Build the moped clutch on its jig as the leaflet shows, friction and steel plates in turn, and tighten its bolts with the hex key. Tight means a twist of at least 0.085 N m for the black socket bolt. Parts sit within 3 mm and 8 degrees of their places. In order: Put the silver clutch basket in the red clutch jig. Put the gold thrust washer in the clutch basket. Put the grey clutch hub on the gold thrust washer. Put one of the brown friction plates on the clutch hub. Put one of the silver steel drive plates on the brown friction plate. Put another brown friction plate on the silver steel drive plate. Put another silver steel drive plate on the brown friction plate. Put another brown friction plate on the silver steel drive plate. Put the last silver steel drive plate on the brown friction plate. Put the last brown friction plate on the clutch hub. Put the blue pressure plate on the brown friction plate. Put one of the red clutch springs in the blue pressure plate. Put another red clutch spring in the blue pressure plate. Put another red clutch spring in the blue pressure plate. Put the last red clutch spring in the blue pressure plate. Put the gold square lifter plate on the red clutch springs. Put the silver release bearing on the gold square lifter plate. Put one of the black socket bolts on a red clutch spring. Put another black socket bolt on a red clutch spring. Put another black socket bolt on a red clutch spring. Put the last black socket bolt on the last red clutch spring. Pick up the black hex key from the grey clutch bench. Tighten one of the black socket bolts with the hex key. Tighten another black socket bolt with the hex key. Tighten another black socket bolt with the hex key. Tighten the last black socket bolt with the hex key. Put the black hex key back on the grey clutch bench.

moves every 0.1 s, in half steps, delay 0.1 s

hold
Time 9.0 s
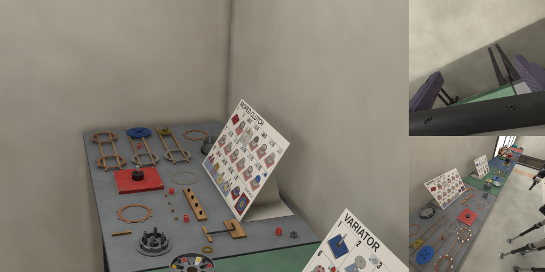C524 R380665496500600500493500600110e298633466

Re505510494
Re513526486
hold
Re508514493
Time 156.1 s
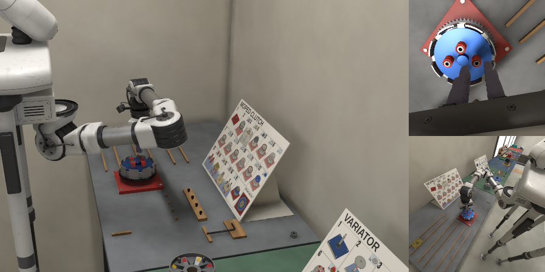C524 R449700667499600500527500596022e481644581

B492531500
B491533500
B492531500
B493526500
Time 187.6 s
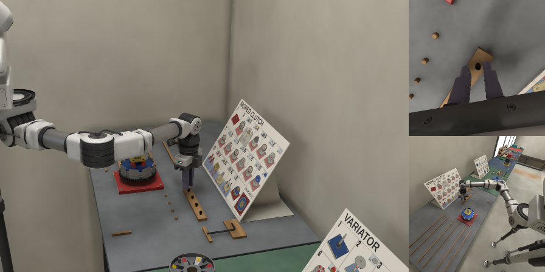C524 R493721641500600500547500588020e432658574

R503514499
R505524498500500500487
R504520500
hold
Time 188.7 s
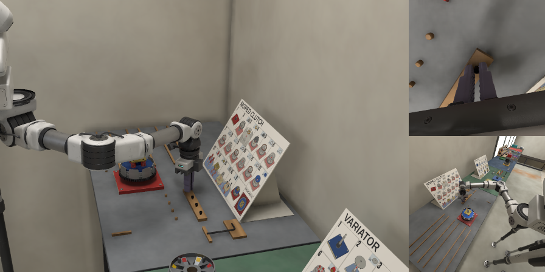C524 R494725641500600500547500588009e433660574

R461432517
R434422531
R412422540
R402430544502500501500
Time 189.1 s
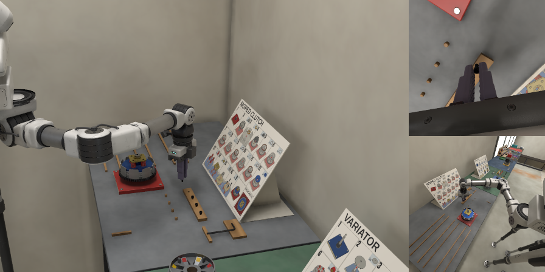C524 R486712644500600500547500588009e430652572

R394438547
R394446547
R404464543
R421486536
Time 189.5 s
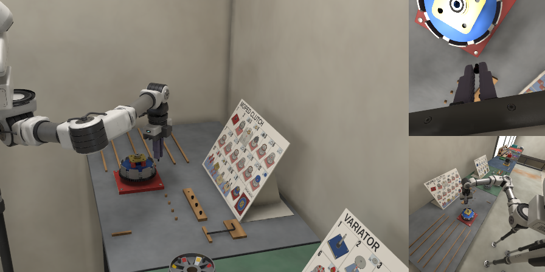C524 R464698653500600500547500588009e427644570

R452510522
R480526508
R496522503
R499508502
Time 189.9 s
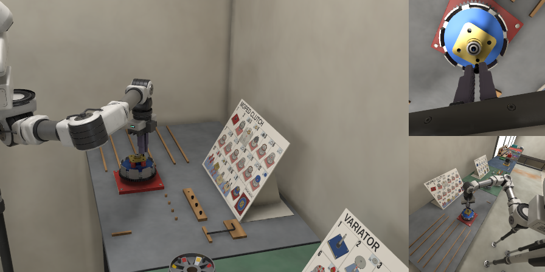C524 R452699658500600500547500588009e427643570

hold
R500500500
hold
R500502500502500501500
R499502502504500502500
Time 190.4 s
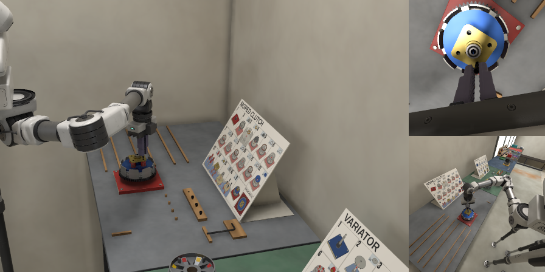C524 R452700658500600500547500588009e427643570

R500502500
R500502500
R500504500
R500504500
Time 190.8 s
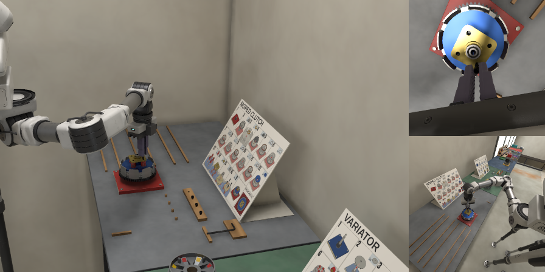C524 R452700658499600502547499588009e427644570

R500504500
R500504500
R500506500
hold
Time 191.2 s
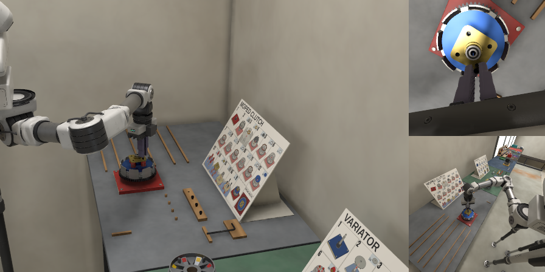C524 R452701658499600502547499588009e427645570

R500504500
R500504500
R500506500
R500506500
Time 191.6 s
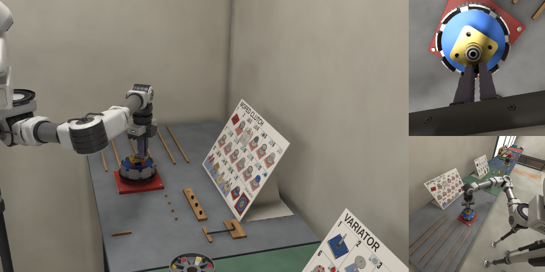C524 R452702658499600502547499588009e427645570

R499506502
R499504502
R500502500
hold
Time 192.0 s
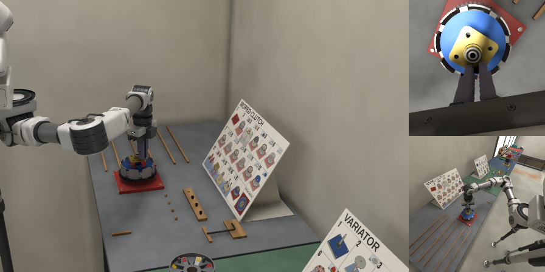C524 R452703658499600502547499588009e428646570

hold
R500500500500500500507
hold
hold
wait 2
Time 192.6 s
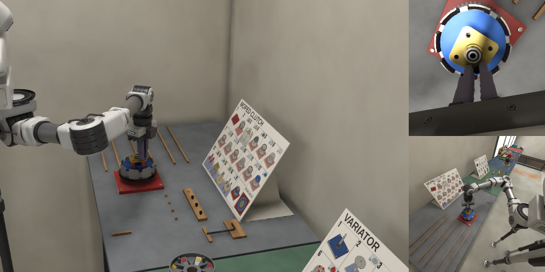C524 R452703658499600502547499588016e428646570

hold
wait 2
R505482498
R515470492500500500504
R541478471
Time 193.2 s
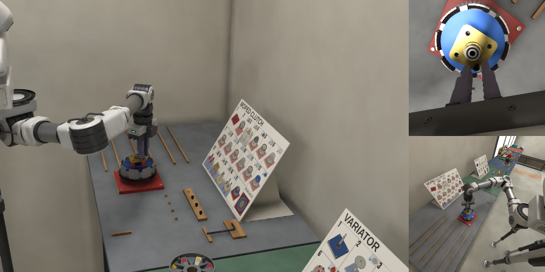C524 R453701658499600502547499588016e427645570

R570498451
R592520437498500499500
R602536431
R602544431
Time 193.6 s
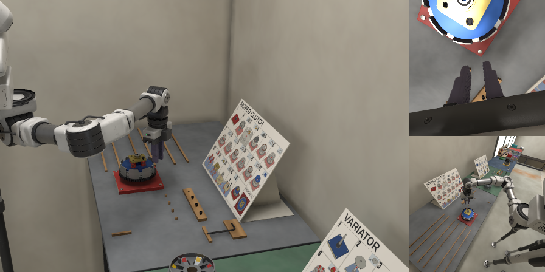C524 R469702647499600501547499588020e426646567

R602550431
R597558435
R587562442497500496500
R562556459
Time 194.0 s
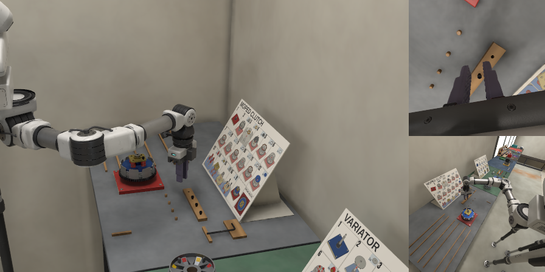C524 R490713633499600501547499588020e427653567

R536546475
R516526490
R505508498500500500500
hold
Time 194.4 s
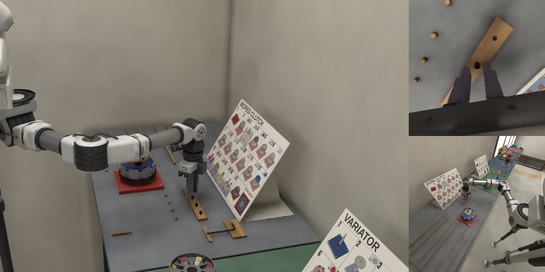C524 R498721629500600500547500588020e429658569

R500500500
R500502500
R500514500
R499526502500500500487
R500522500
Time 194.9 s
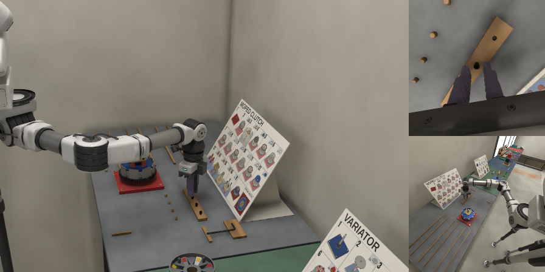C524 R498722629500600500547500588020e429659569

hold
hold
hold
hold
